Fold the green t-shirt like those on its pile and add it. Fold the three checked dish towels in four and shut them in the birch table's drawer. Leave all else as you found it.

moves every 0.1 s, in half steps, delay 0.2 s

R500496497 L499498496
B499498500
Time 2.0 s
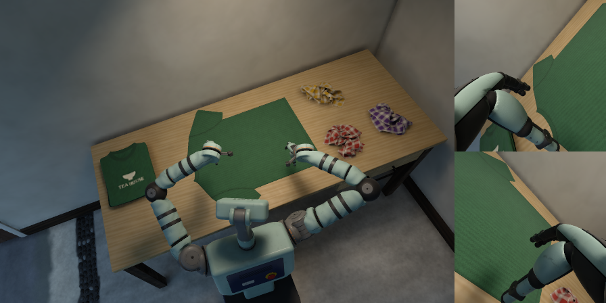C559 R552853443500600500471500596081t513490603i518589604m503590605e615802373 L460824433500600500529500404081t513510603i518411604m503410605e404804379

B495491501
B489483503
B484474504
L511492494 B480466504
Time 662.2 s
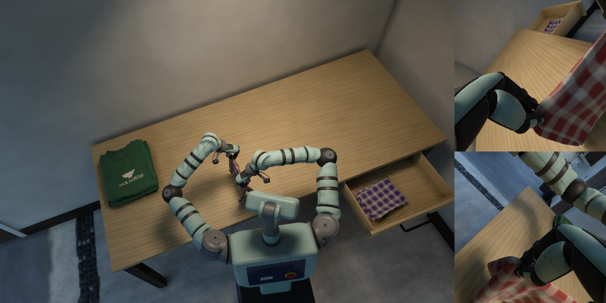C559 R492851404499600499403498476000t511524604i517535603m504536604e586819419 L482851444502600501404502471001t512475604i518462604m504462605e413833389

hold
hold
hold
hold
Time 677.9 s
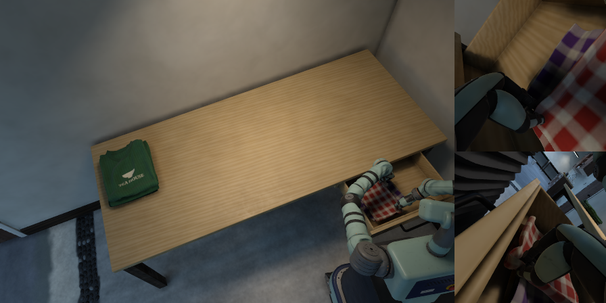C559 R692922397488599497404488475000t511524604i517535603m504536604e781852384 L682924436482598494407481470001t512475604i518462604m504462605e616866383

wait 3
R499496496 L497496497
hold
R497496497
hold
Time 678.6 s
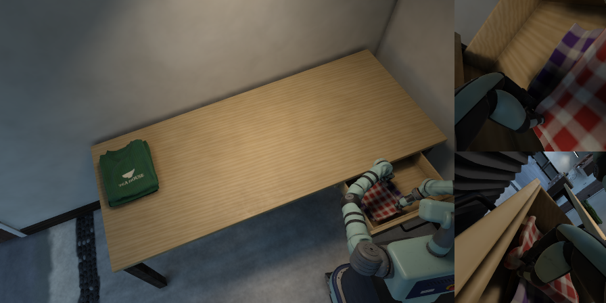C559 R692922397489599497404488475000t511524604i517535603m504536604e781852383 L682924436482598494407481470001t512475604i518462604m504462605e615866383

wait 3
Rt504528489i498487492m501494495 Lt504471488i497517490m501508495
R500498497t503516495i500501499m500506499 Lt502484495i499502498m500496499
Rt502499500i501519503m500522503 Lt500502500i500484502m500483501
Rt502490501i501523503m500522502 Lt500510500i500478501m500481500
Rt502487502i499520501m500516500 Lt500513501i500480500m501480500
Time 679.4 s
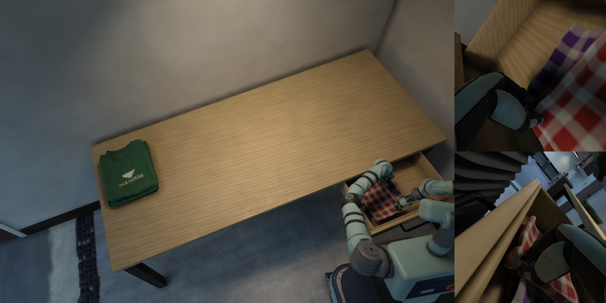C559 R692922397489599497404488475003t511528603i518541604m503544605e781852383 L682924436482598494407481470004t513473604i518457605m503455605e615866383

Rt500491501i499514500m500509499 Lt500509500m500488499
Rt500497500i500506500 Lt500503500i500495500m500495500
Li500499500
hold
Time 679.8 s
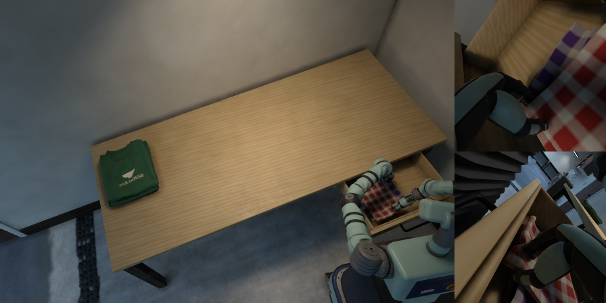C559 R692922397489599497404488475034t513516605i518562606m503562605e781852383 L682924436482598494407481470034t513484604i518437605m503437605e615866383

hold
L500496497
R501496499
L501496499
R503496500 L504496499
R504498499 L504496499
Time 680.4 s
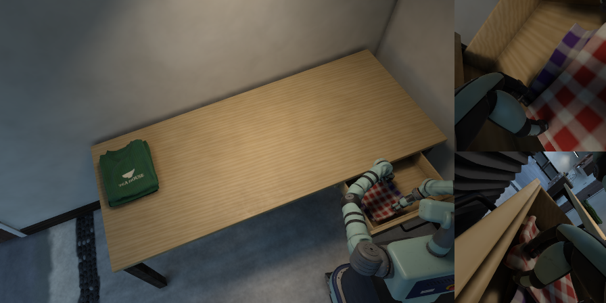C559 R692922397489599497404488475034t513516605i518563606m503563605e781851383 L682924436482598494407481470034t513484604i518437605m503437605e616866383

R506498500 L504496499
R507496501 L508496500
R511492503 L513494501500500497500
R517490506 L516490504
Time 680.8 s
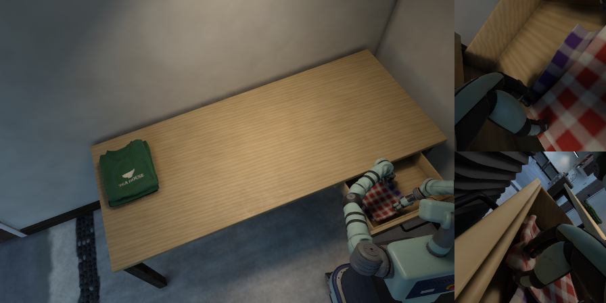C559 R694922397488599497404488475034t513516605i518563606m503563605e782851382 L684924437482598494407481470034t513484604i518437605m503437605e618865383

R518488507501500499500 L517486506503502497500
R516484504 L516484504501500496500
R510482501500500497500 L510480501501500496500
R503476500501500496500 L501472499503500494500
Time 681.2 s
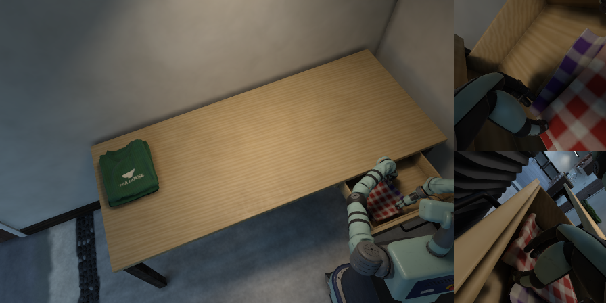C559 R698920399489599498404489475034t513516605i518563606m503563605e784849381 L688922438484599495406483470034t513484604i518437605m503437605e623864383

R499464499501500496500 L497460497503500491500
R497454500500500494500 L496446496503500491500
R496444499 L494436497503500491500
R496440499501500496500 L494434497503500491500
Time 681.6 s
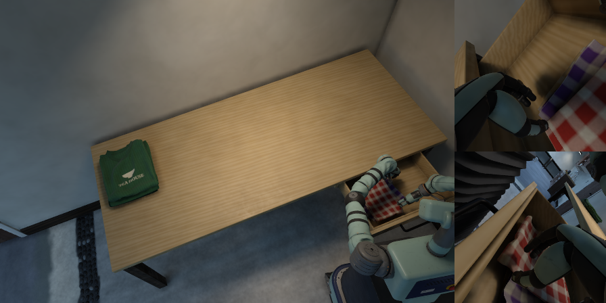C559 R698913400492600498404492475034t513516605i518563606m503563605e785844381 L688914439489599497405489470034t513484604i518437605m503437605e618863384

R496440499501500496500 L494434497503498491500
R493444499500502497500 L491438497501496493500
R487446499500502497500 L484442496501494496500
R482446499500502497500 L473444490501492496500
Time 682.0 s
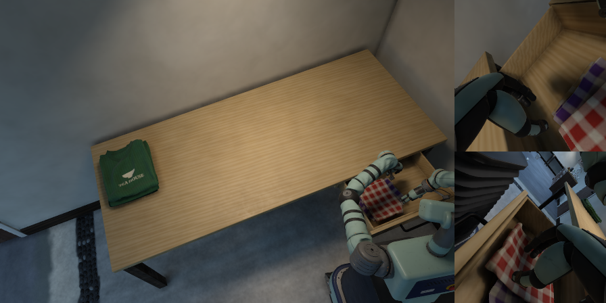C559 R698901400495600499403495475034t513516605i518563606m503563605e785836381 L687901439495600499405495468034t513484604i518437605m503437605e611859386

R476446499501502499500e485474516 L462444488501490496500
R470446499501504499500 L453444485500490497500
R465446499 L446444481500490497500
R459446499499502499500 L438446478500490497500
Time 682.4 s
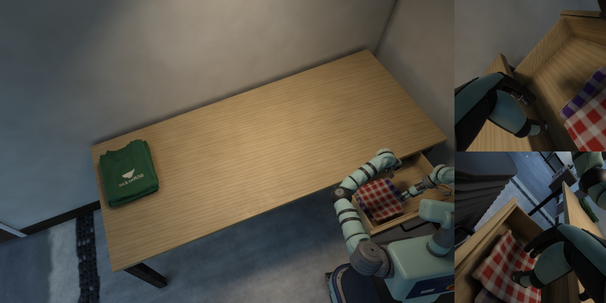C559 R693890400497600500403497477034t513516605i518563606m503563605e783830383 L680889437498600500408498462034t513484604i518437605m503437605e600855387

R456446499500502497500 L429448475500490497500
R450444499501504499500 L422446474500490497500
R448444499 L418446472500490497500
R458454497500502500500 L432456475500492497500
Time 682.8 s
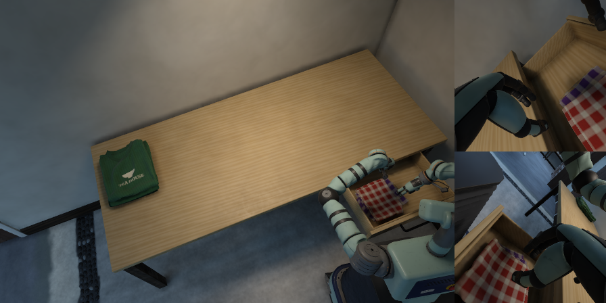C559 R684878400498600500402498480034t513516605i518563606m503563605e777826390 L665878432500600501411501454034t513484604i518437605m503437605e584851384

R477476497 L465478488
hold
L501498499
hold
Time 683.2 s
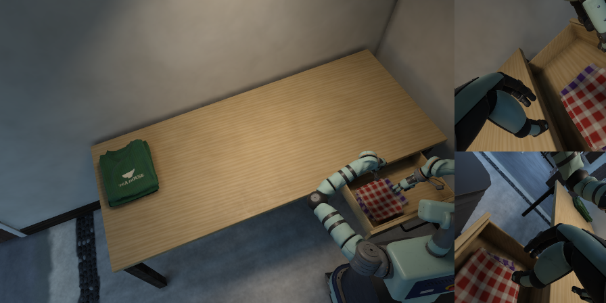C559 R678872400498600500402498480034t513516605i518563606m503563605e772824393 L656872429502600501413502451034t513484604i518437605m503437605e575848380

hold
hold
B494497504
B484490511
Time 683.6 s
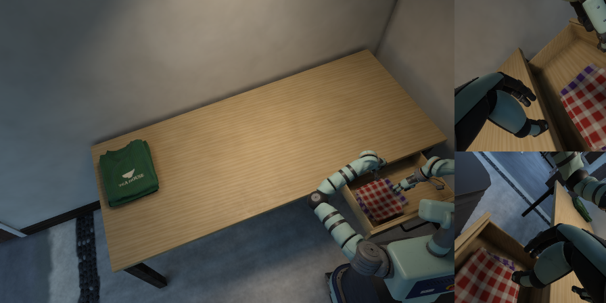C559 R678872400498600500402498480034t513516605i518563606m503563605e772824393 L656872429502600501413502451034t513484604i518437605m503437605e575848380

B472483519
B462477526
B454472531
L504496496501500501500 B450469534
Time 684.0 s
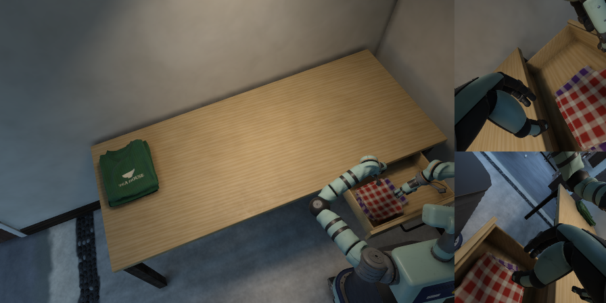C559 R680872391498600499403498475034t513516605i518563606m503563605e776824388 L657873418502600500415502447034t513484604i518437605m503437605e579848365

B449469535
B452470534
B458474530
B466479524
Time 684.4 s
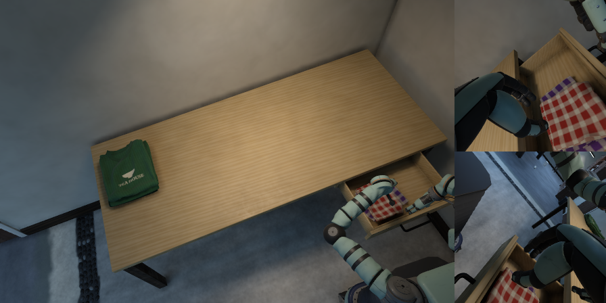C559 R689872372498600500406498465034t513516605i518563606m503563605e783824380 L663872396501600501421502438034t513484604i518437605m503437605e590848336

B476486516
B488493508
hold
hold
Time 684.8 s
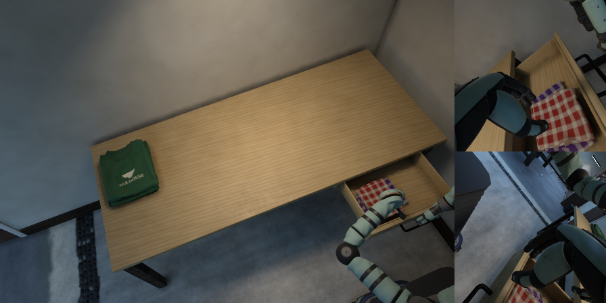C559 R694872363498600499408498460034t513516605i518563606m503563605e786825376 L666872386501600501425501434034t513484604i518437605m503437605e597848322

hold
hold
hold
hold
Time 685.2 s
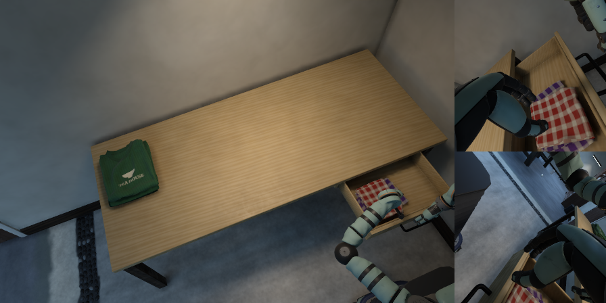C559 R693873364498600499408498460034t513516605i518563606m503563605e787824376 L665873387501600501425502434034t513484604i518437605m503437605e597848322

hold
hold
hold
R504500516500514503500t500502500i500497500m500499500 L487492496500496500500
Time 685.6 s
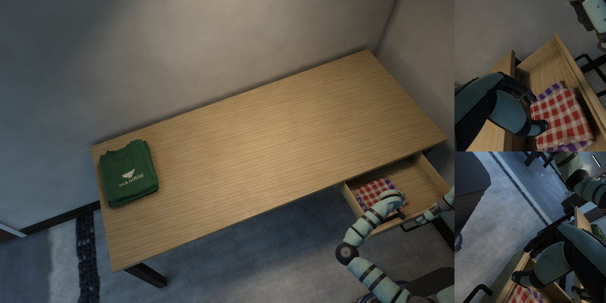C559 R693872363498600499408498460034t513516605i518563606m503563605e787824376 L666873387501600501425501434034t513484604i518437605m503437605e597848322

R507502535500528506500t500506500i500493500m500495500 L473488493500492500500
R509504542500532506500 L467486493500490500500
R510506541500532506500t500505500i500493500m500495500 L469486495500490500500
R509506540501534507500t500504500i500493500m500495500 L469488495500490500500
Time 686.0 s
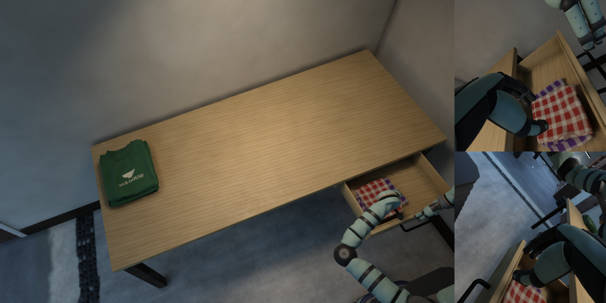C559 R694873370495600499403495476025t513520605i518557606m503559605e791825374 L661871386501600501428501430034t513484604i518437605m503437605e594847320

R507506538501534507500t500504500i500493499m500495500 L469488495500492500500
R506508534501532507500t500504500i500493499m500495500 L469488495500492500500
R506508531500532506500t499504500i500494500m500495500 L472488495500490500500
R507508530500534506500t499505500i500495500m500495500 L472488495500490500500
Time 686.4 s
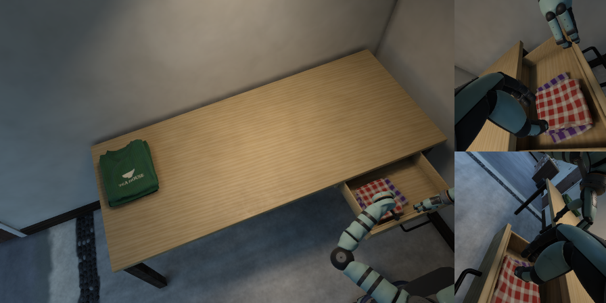C559 R696876379490599502401490501014t513525605i518549605m503553605e795825371 L654869385501600501433502426034t513484604i518437605m503437605e590845316

R507508527503534506500t500505500i500495500m500495500 L472488495500490500500
R504508524503532506500t500505500i500496500m500495500 L475490495500490500500
R503508523501532507500t500505500m500495500 L473490496500490500500
R504510518501532507500t500505500m500495500 L473490496500492500500
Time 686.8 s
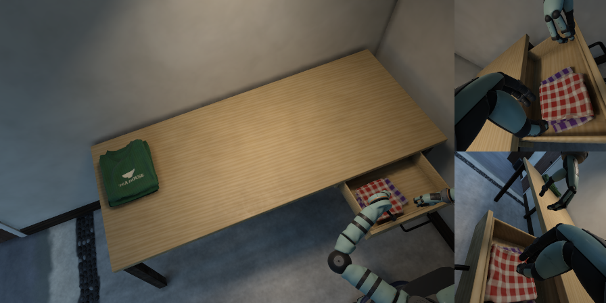C559 R697878385486599505404486525003t513530605i518544606m503547606e797826370 L648867385501600501439502421034t513484604i518437605m503437605e586843313

R504510516506532508500t500505500 L473490493500492500500
R504510513509528511500t501508497i499495498m500497498 L475490495500490500500
R503510511513526515500t502515494i499491496m501495497 L476490496500490500500
R501510510516526515500t501508497i499495498m500497499 L477490495499490501500
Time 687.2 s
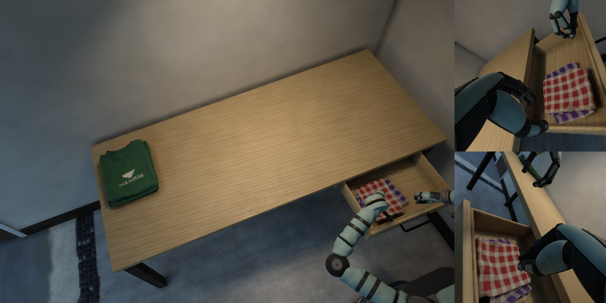C559 R698881390481598512414478546000t512534605i518542605m503542605e799830369 L642866384501600501445502417034t513484604i518437605m503437605e584842310

R503512508516526515500t501504499i499499499m500499500 L479490496499490501500
R503512508514526517500t501502499i499500500 L479492496500490500500
R500512508514526517500e494550500 L479492496500490500500
R500514506516526515500i501500500 L477492495500490500500
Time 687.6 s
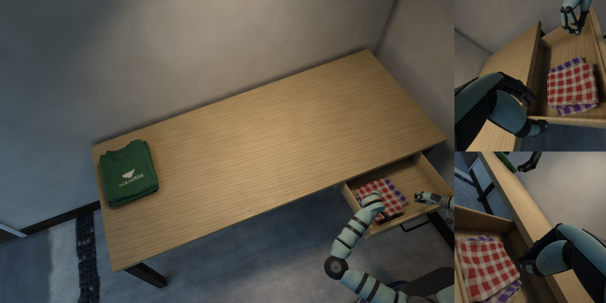C559 R698884393473593526428463558000t511534605i517540605m503541605e800840368 L637864384501600501451501413034t513484604i518437605m503437605e582840307

R501516504516526515500t501504499 L477492495499490501500
R501516504516526515500 L477492495499490501500
R503516503516526515500 L477492495500490500500
R503518500516524515500 L476492496500490500500
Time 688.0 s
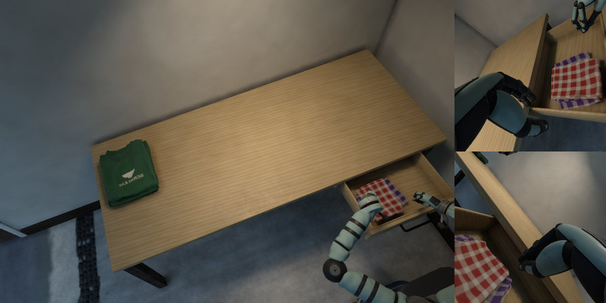C559 R698887395469585542446448566000t512534604i518540605m503541605e798853367 L632863383500600500458500409034t513484604i518437605m503437605e580838304

R504520496518522515500 L473492493500490500500
R508524489524518515500e490568473 L470492493500488500500
R513528479528514514500e494562466 L469492492500488500500
R517530469528514514500t501503499e497560460 L467492490500486503500
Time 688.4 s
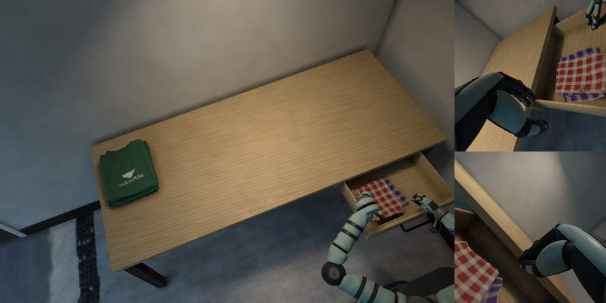C559 R699893394468572561466431564000t512534604i518540605m503541605e796868362 L625862382501600500467500406034t513484604i518437605m503437605e578837301

R518530462527512513500 L467492490500486503500
R518528462526510511500 L472494492500488500500
R517522463523510511500 L477496495500490500500
R518516465516506507500 L483496497500492500500
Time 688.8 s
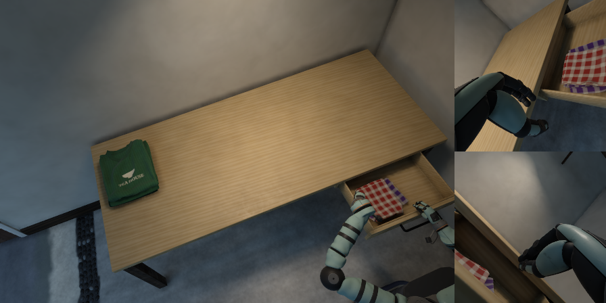C559 R703899388468558575476418553000t512534604i518540605m503541605e796881353 L619861380500600500475500403034t513484604i518437605m503437605e576835297

R518514465509504503500 L486496497500494500500
R518512465506502503500 L489496497500496500500
R517512466506502503500e506510483 L491498497500496500500
R513514473504502501500 L493498496500496500500
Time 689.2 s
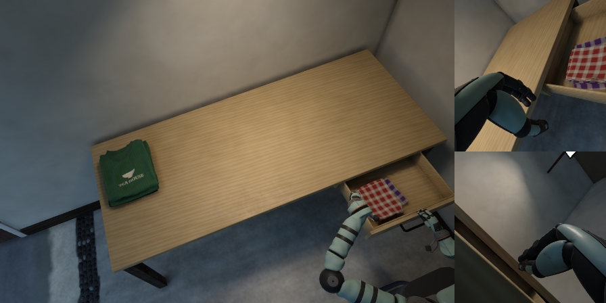C559 R707902381468550581482413546000t512534604i518540605m503541605e798886345 L616861380500600500480500402034t513484604i518437605m503437605e575835295

R510514482504502501500 L493498496501496501500
R506516489 L494496497
R503518494 L497496497
R503522497 L499498496
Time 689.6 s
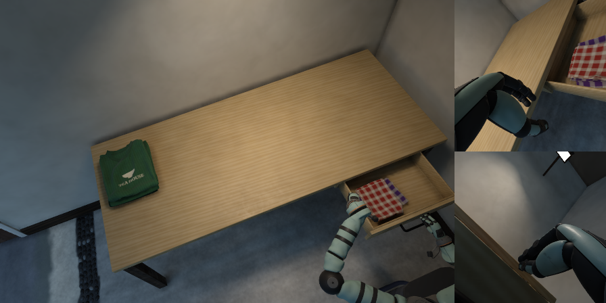C559 R709906376469547583483412544000t512534604i518540605m503541605e798888342 L614861380500600500483500401034t513484604i518437605m503437605e575835294

R503524497 L499498496
R500526497 L497496497
R500524497
R501514499 L500498497
